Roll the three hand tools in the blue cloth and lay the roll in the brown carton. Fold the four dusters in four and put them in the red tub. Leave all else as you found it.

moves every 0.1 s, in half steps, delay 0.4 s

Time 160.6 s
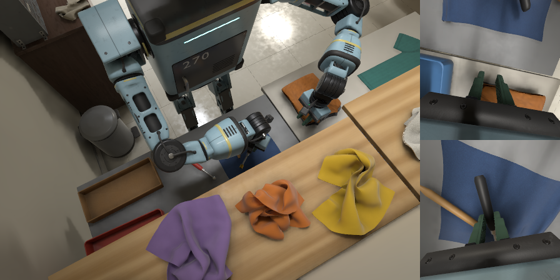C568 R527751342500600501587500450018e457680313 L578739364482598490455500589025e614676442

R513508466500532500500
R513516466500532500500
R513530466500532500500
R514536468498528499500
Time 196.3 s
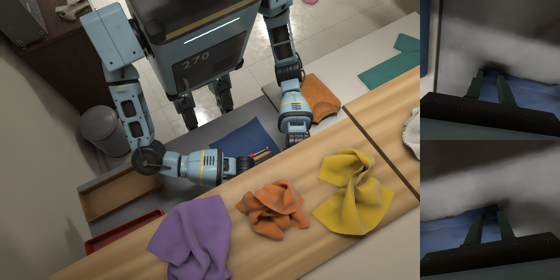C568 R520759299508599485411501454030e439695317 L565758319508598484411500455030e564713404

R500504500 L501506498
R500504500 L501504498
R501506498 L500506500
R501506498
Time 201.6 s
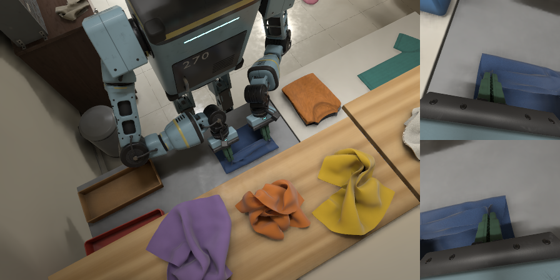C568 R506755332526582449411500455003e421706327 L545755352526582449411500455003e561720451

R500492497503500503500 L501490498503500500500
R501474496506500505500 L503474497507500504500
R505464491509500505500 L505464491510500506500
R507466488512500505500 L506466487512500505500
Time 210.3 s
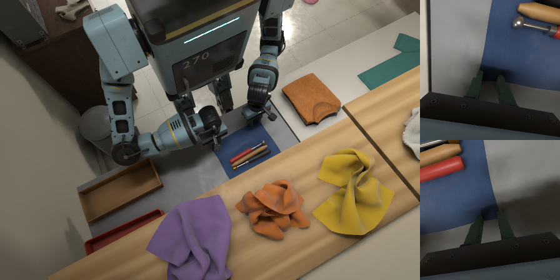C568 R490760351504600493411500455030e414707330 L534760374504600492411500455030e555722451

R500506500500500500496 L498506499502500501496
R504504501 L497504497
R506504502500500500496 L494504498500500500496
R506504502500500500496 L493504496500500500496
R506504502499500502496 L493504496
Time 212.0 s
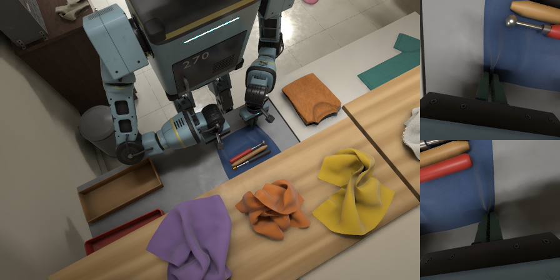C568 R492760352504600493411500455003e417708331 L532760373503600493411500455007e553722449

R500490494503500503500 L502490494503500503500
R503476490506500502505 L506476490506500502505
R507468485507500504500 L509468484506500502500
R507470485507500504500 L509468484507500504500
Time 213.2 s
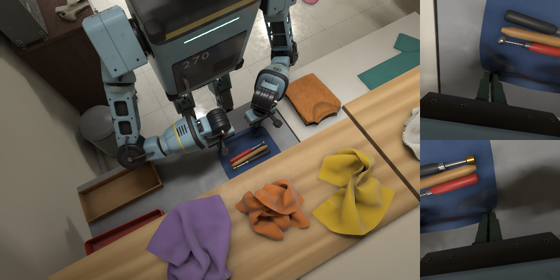C568 R495749347499600502411500455002e421704326 L535749366500600501411500455006e565720433

R514486470509500505500e515482482 L516488472507500504500e521478463
R516486469507500504500e515476479 L516488469506500505500e518478463
R514490468507500504500e516470474 L516490469506500505500e519476461
R514494468507500504500e517476480 L516494469507500504500e522472461
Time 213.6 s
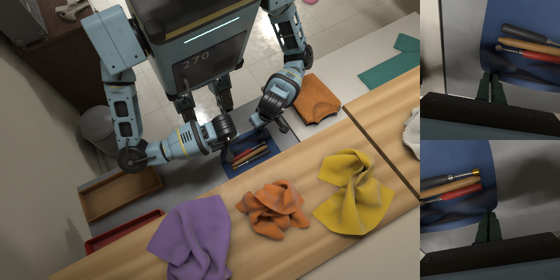C568 R498744341496600508411500455002e425699320 L538743360496600508411500455006e576713421

R516500469509500505500e517486489 L516498469509500505500e521470463
R517502467512500505500 L517502467510500506500e518470463
R516506469512500505500 L517508467510500506500e515470463
R516510469509502505500 L514510470509500505500e514470465
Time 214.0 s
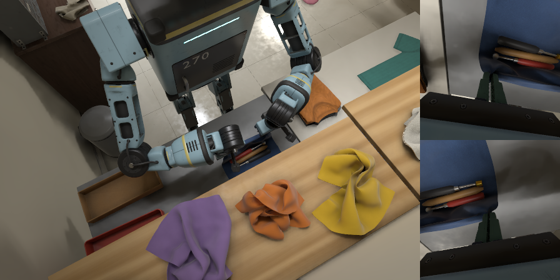C568 R501741334492599514411500455002e429694315 L542741354493599514411500455006e581708413

R514514470509500505500 L515512473509500505500e511470468
R513516472509500505500 L515516473509500505500e509472468
R512520473509500505500 L513522475509500505500e504474467
R511526478509500505500 L511526478509500505500e499478470
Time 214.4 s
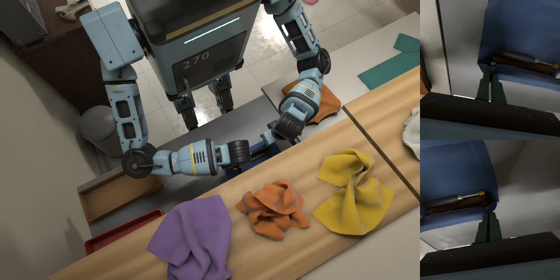C568 R505741328489597522411500455002e433691313 L545741347489597521411500455006e585701404

R510528479509500505500 L510528479509500505500e491486474
R509530484509500505500 L509530484509500505500
R505534488509500505500 L507532488510500503500
R503532490507500504500 L505532491510500503500
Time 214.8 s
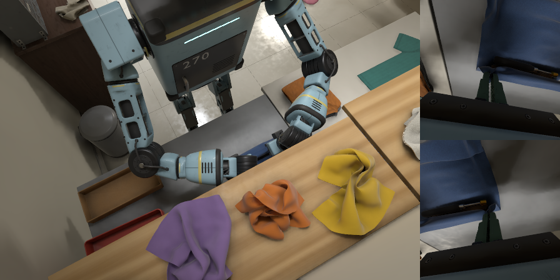C568 R508745321485595529411500455002e439691314 L548745341486595528411500455006e587695397

R502520494 L502520494
R501508498502500501500 L501506498
hold
hold
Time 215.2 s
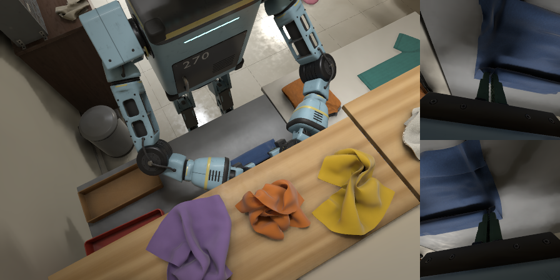C568 R509752318482592536411500455002e445691315 L550751338482592535411500455006e584693392

hold
hold
R500488497 L503490497
R502478494 L502480494
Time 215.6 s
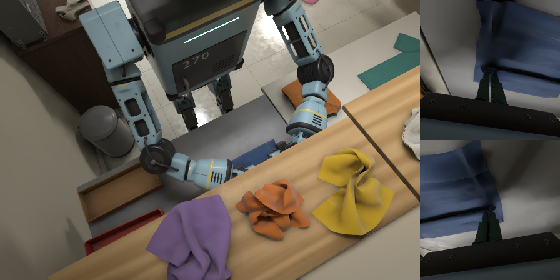C568 R510755317481590538411500455002e447691316 L550754337481591537411500455006e582694390

R505480491 L505478491
R504488493 L505486491502500501500
R505494491502500501500 L506494490
R507500488 L507502488502500501500
R507508485503500503500 L507508485504500501500
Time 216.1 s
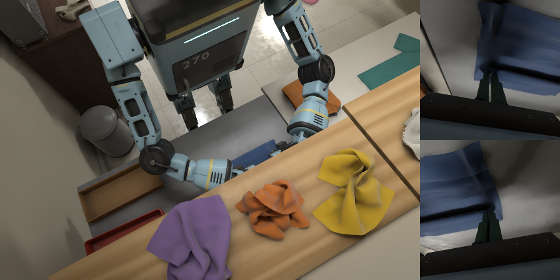C568 R510752316481591538411500455002e447690316 L550752336481591537411500455006e582693390

R507512485 L507512485
R505514488502500501500 L506514487502500501500
R503514490 L505516491502500501500
R504516493 L505516494
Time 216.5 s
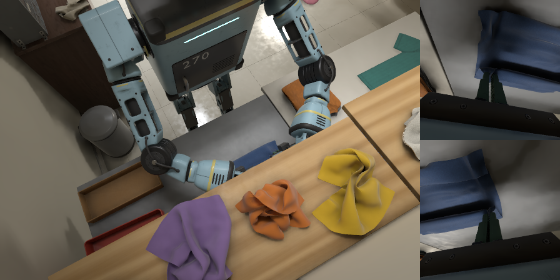C568 R511751314480590539411500455002e449689315 L552750334480590538411500455006e581691388

R502518494500500500500 L504518495
R501520496 L503520497
R501520496 L501520498
R501512498 L501512498
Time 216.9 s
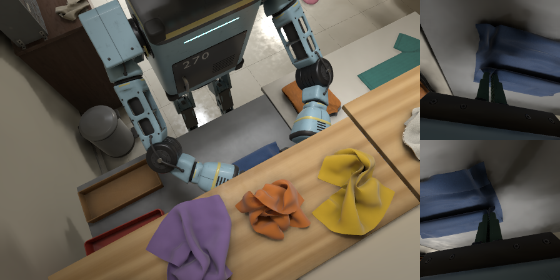C568 R513754312479589540411500455002e453688316 L553753331479589540411499455006e578691384

R500504500
hold
hold
R497500497500500500524 L502500501500500500520
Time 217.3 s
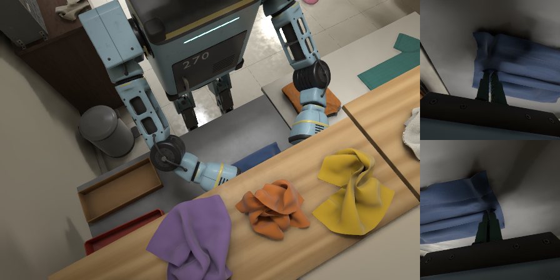C568 R513758311479589541411500455002e456689318 L553757330479589540411500455006e576691383

R495500496 L506500502
R494500498 L506500502
R494500498 L505500504
R494500498 L505500504
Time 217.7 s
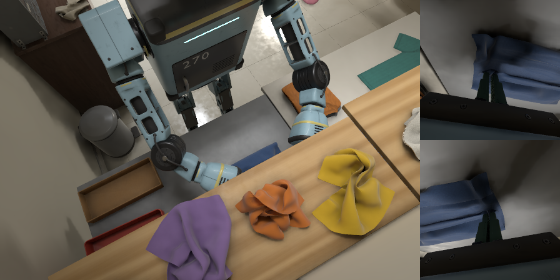C568 R513758311479589540411500455002e456689318 L553758330479589540411500455006e576691383

R496500499 L506500502
R498500499
hold
hold
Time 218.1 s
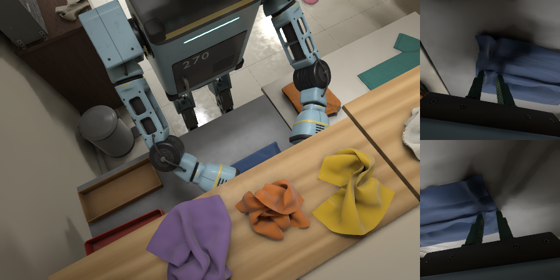C568 R512758310479589540411500455026e455689318 L555758331479589540411500455026e577691383

hold
R510482485487500494500 L509482484488500493500
R523466467476500488500 L518466466475500487500
R529470459472500484500 L526472457470500486500
R532490459470500486500 L528494458470500486500
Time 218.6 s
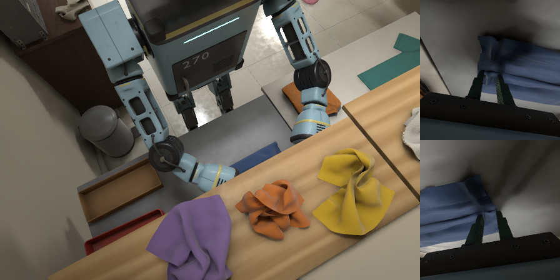C568 R511758310479589540411500455026e454689317 L555758331479589540411500455026e577691384

R534498456470500486500 L530502455470500486500
R536498457473500485500 L529500456472500487500
R523498472482500490500e502490494 L519498471482500490500
R508500491
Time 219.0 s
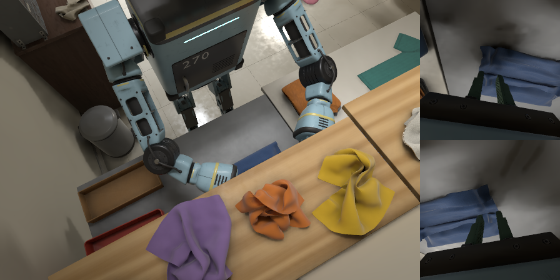C568 R516753303488596524411500455026e451687315 L560753324488596524411500455026e581689386

hold
hold
hold
hold
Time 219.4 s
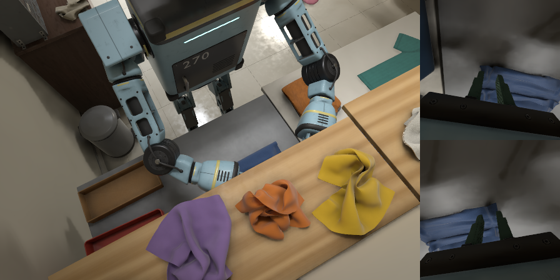C568 R522753296496600509411500455026e452685314 L564753317496600508411500455026e584689387

R500508500500500500504 L500510497500500500504
R501518498 L501518496
R501522498 L500522497
R501520498 L500520497
R501520498 L500520497
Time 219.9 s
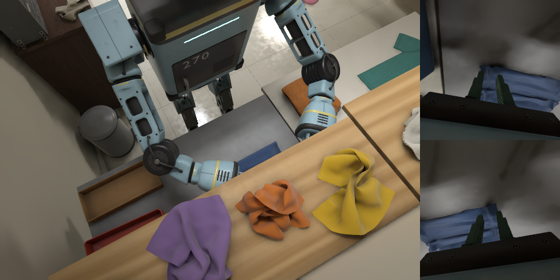C568 R522753295496600508411500455026e451685313 L564753317496600508411500455026e584689387

R502518501 L501518496
R500512500 L500510497
hold
hold
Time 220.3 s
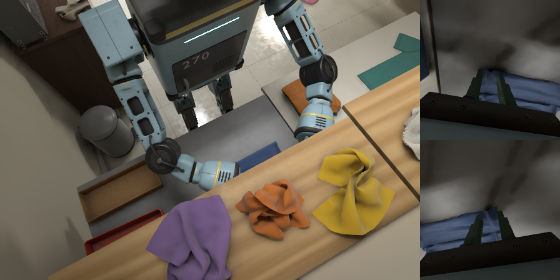C568 R522757295496600508411500455030e453686315 L565756316496600508411500455030e582690386

hold
L500502500
R500502500 L500504500
R500504500 L500504500
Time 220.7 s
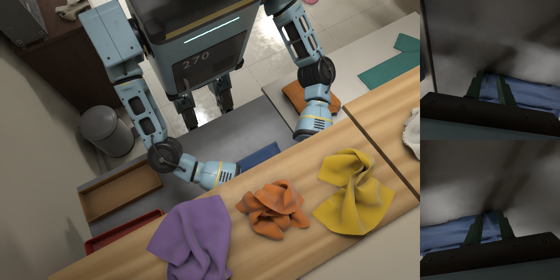C568 R523760295496600508411500455030e454687316 L564759315496600508411500455030e580690386

R500506500 L500506500
R500506500
R499508502
hold
R499506502
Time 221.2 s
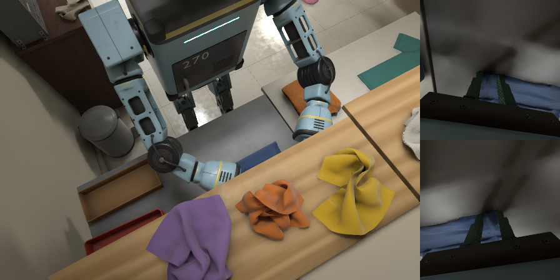C568 R523760295496600508411500455030e454687316 L565760315496600508411500455030e580690386

hold
hold
R500506500502500501496 L500506500500500500496
R503504503 L496504499
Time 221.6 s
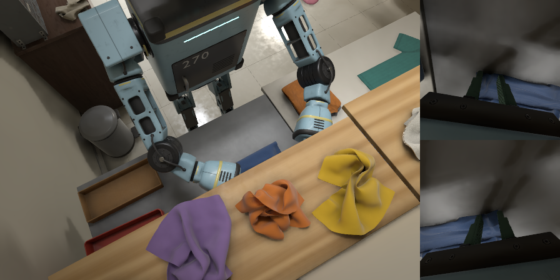C568 R523760295496600508411500455030e454687316 L564760315496600508411500455030e580690386

R503504503499500502496 L496504499500500500496
R506504502 L494504498
R506504502500498500496 L496504499501500498496
R506504502 L494504498
R505504504502500501496 L494504498502500501496
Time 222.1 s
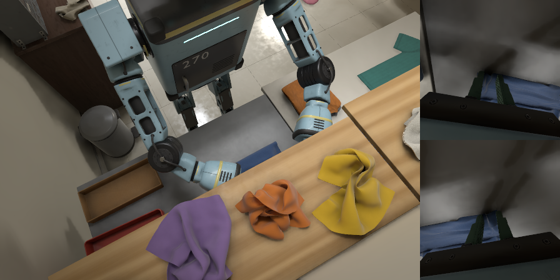C568 R523760295496600508411500455026e454687316 L564760315496600507411500455026e580691386

R506504505 L494504498
R505504504500500500496 L497506497500500500496
hold
R500506500500500500497 L500504500501500498497
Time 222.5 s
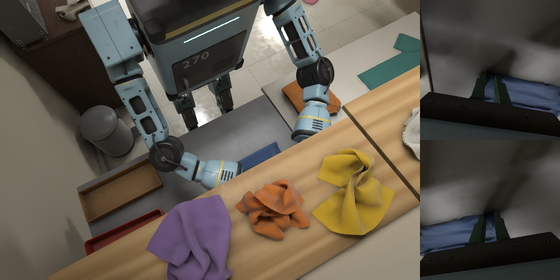C568 R524760296496600508411500455018e455687317 L563760314496600507411500455018e579691385

hold
hold
hold
R500506500502500501497 L500506500500500500497
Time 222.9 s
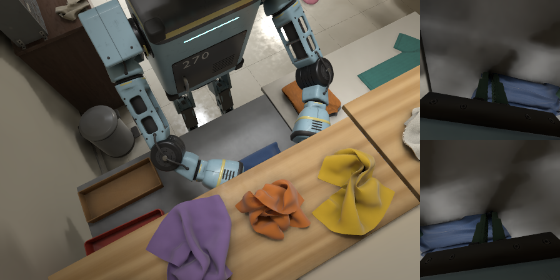C568 R525760296496600508411500455010e456687317 L562760314496600507411499455009e579691385

R504504493496500499500 L504504493496500499500
R512500479488500495500 L511502478487500494500
R515494473484500491500 L515496473482500490500
R512486479481500489500 L512492479479500490500
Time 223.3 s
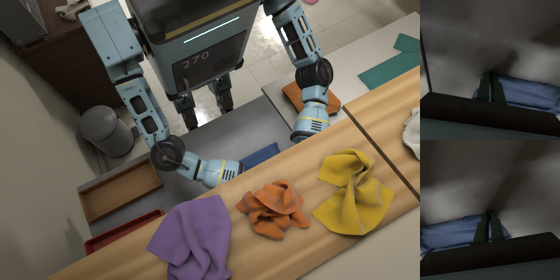C568 R525760296496600508411500455006e456687317 L562759314496600508411500455003e579690384

R506480490481500489505 L506484490479500490505
R502476501481500489500 L500476500478500492500
R498470509482500487500 L495470506480500493500
R494468516483500486500 L491468514480500493500
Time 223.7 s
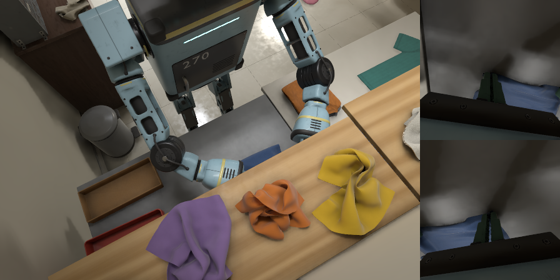C568 R527760292501600498411500455006e456687317 L564759310501600498411500455003e580691385

R492468519485498487500 L489466517480500493500
R492470519486498488500 L489470519483502496500
R490470521488500490500 L489472519485502496500
R489472522488500493500e472498492 L489472519485500496500
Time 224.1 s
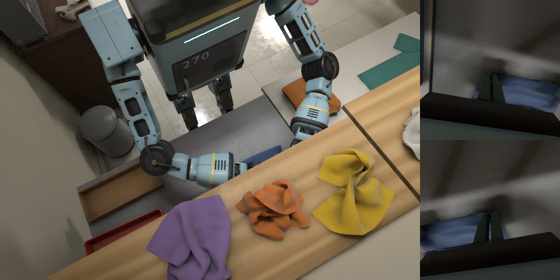C568 R528753293510598484411502455006e448688314 L564753310507598482411498455003e585692392

R491474524488498493500e475496492 L488472524487500497500
R489474525489498491500 L487474525487502497500
R487478528491500492500 L485478524487502497500
R487484531492500494500 L484484528488500498500e513500524
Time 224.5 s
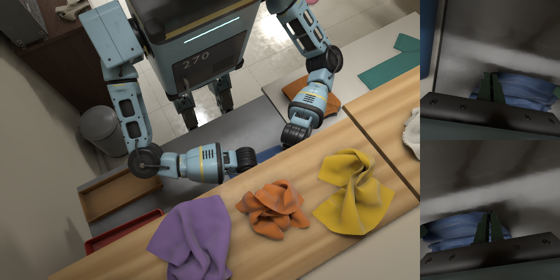C568 R525746297519595473411504454006e439689312 L561746314511594469410496456003e591693399

R487486531492498494500 L483486530490502499500
R486488530492498494500 L483488530491502498500
R485490534494498492500 L483490533491502498500
R485492534494498492500 L483492533488502498500
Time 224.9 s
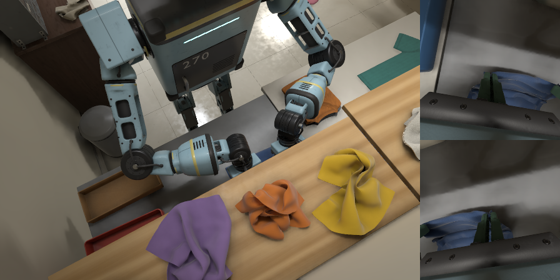C568 R523741303525591466412506453006e433689311 L558740320513590459410493457003e594694406

R485496534492498494500 L483496533491500498500
R483502533493500496500 L483502533494500498500
R483506533493500496500e491510508 L483504533493500496500
R483510533494500498500 L483508533493500496500
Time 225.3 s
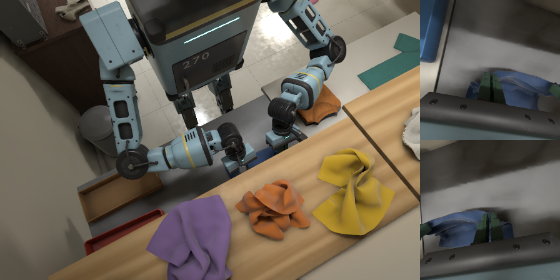C568 R520738310530587461413508451006e428691313 L555738327513587452409492459003e596695412

R485512534494500498500 L483512533494500498500
R486512532495500496500 L481514531494500498500
R484516531495500496500 L483516530494500498500e498508522
R484518528494500498500 L486518530
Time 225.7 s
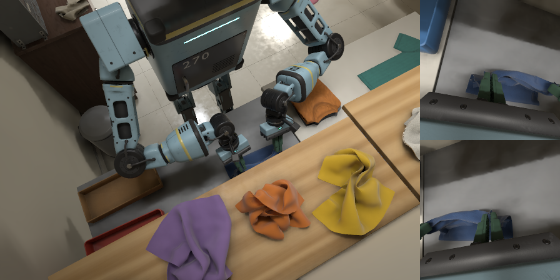C568 R516738317533584457414508450006e425693314 L551738334515583447409491460003e597697418

R486522530496500499500 L487522528497500497500
R488524527496500499500 L485524527494500498500
R487528525496500499500 L487526525
R488528524497500497500e493512512 L488528524497500497500
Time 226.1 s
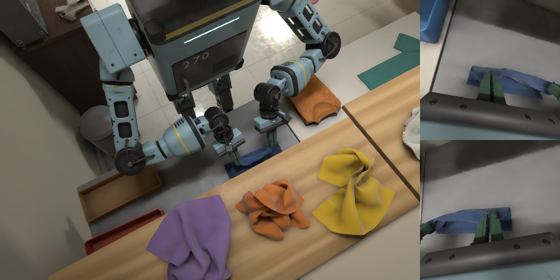C568 R513741324535581454414509450006e423697318 L548741340517581444409491460003e596699423

R488528524497500497500e494510510 L488528524497500497500
R489528522497500497500 L488528521496500499500
R489530522497500497500 L490532521496502499500
R490534521 L490534521497500497500
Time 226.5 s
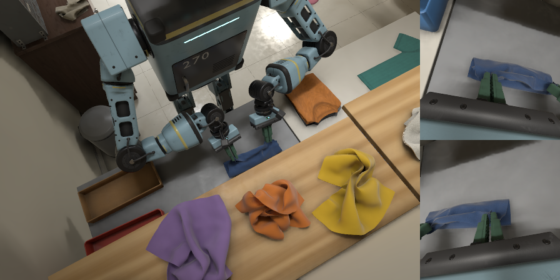C568 R509747330536579451414508450006e421701321 L544747347518579441409491460003e594702428

R493526515497500500500 L491526516498500499500
R496512507
hold
hold
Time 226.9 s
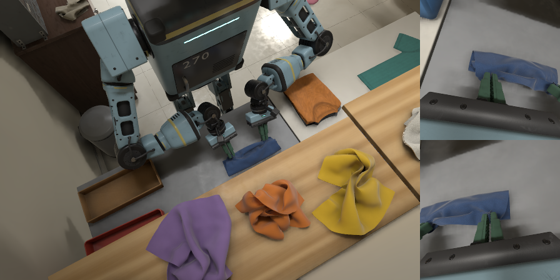C568 R507753335537577449414508450006e419703325 L542753351519577439408492461003e592704433

hold
hold
hold
hold
hold
